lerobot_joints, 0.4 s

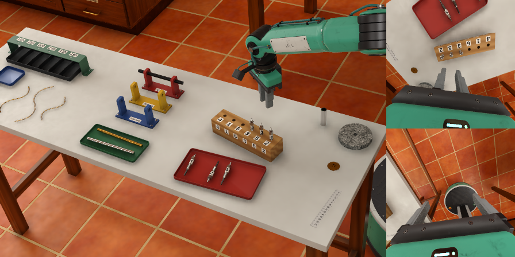R joints 108 6 -87 92 -72 94 -93, 492 97 267, 0 0 -100, 0 -100 0, 110. L joints 14 125 -33 115 117 -64 69, 372 578 178, 0 0 -100, 91 -42 0, 24. Torso joints 562. Camera -501 1694 1398, 54 -50 -68, -75 -65 -12
{"right_j1.pos": 107.7, "right_j2.pos": 6.1, "right_j3.pos": -87.0, "right_j4.pos": 92.1, "right_j5.pos": -72.3, "right_j6.pos": 94.0, "right_j7.pos": -92.9, "right_grip.pos": 100, "left_j1.pos": 14.1, "left_j2.pos": 125.5, "left_j3.pos": -32.7, "left_j4.pos": 115.3, "left_j5.pos": 117.5, "left_j6.pos": -63.8, "left_j7.pos": 69.3, "left_grip.pos": 22, "t1.pos": 562.4}

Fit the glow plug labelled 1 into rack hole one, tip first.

{"right_j1.pos": 107.6, "right_j2.pos": 6.1, "right_j3.pos": -87.1, "right_j4.pos": 92.2, "right_j5.pos": -72.3, "right_j6.pos": 93.9, "right_j7.pos": -92.9, "right_grip.pos": 100, "left_j1.pos": 7.8, "left_j2.pos": 124.3, "left_j3.pos": -33.6, "left_j4.pos": 112.7, "left_j5.pos": 116.6, "left_j6.pos": -58.1, "left_j7.pos": 84.3, "left_grip.pos": 22, "t1.pos": 563.3}
